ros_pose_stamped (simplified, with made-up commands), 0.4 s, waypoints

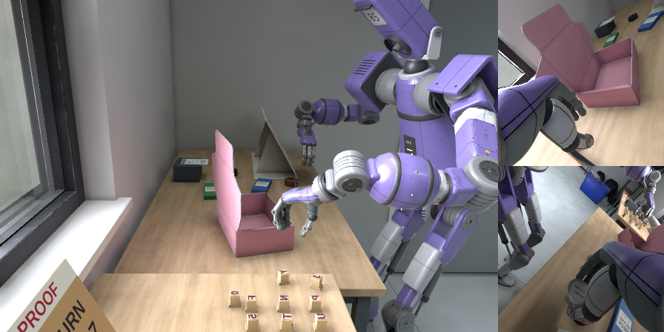R 204 -392 101, 5 -2 -100, 22 98 0, 41, tips 15 17 124, 21 73 125, 4 73 125, -13 67 121. L 560 218 143, 8 -13 -99, -53 84 -15, 32, tips 15 -23 125, 21 -70 126, 4 -70 125, -12 -71 122. Base. Camera 945 968 569, -32 -90 -31, -95 33 2
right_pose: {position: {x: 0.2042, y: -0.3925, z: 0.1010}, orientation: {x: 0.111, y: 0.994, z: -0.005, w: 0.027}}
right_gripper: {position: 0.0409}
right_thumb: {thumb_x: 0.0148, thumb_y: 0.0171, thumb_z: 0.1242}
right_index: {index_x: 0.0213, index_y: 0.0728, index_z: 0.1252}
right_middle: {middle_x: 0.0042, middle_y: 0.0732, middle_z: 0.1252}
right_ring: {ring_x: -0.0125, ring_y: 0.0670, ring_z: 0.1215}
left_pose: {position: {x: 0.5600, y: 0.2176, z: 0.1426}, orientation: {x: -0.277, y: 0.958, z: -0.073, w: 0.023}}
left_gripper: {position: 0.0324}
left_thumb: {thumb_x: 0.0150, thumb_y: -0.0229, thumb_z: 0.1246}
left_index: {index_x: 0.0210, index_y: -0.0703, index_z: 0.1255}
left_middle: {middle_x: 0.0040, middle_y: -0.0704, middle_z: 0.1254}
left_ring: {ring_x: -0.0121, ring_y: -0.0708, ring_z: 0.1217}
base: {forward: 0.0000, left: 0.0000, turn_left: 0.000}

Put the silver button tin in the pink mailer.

right_pose: {position: {x: 0.2618, y: -0.3378, z: 0.1256}, orientation: {x: 0.113, y: 0.993, z: 0.000, w: 0.032}}
right_gripper: {position: 0.0269}
right_thumb: {thumb_x: 0.0157, thumb_y: 0.0300, thumb_z: 0.1220}
right_index: {index_x: 0.0204, index_y: 0.0647, index_z: 0.1242}
right_middle: {middle_x: 0.0038, middle_y: 0.0682, middle_z: 0.1240}
right_ring: {ring_x: -0.0125, ring_y: 0.0675, ring_z: 0.1215}
left_pose: {position: {x: 0.5601, y: 0.2176, z: 0.1424}, orientation: {x: -0.277, y: 0.958, z: -0.073, w: 0.022}}
left_thumb: {thumb_x: 0.0152, thumb_y: -0.0227, thumb_z: 0.1241}
left_index: {index_x: 0.0210, index_y: -0.0700, index_z: 0.1251}
left_middle: {middle_x: 0.0041, middle_y: -0.0699, middle_z: 0.1250}
base: {forward: 0.0000, left: -0.0001, turn_left: 0.000}
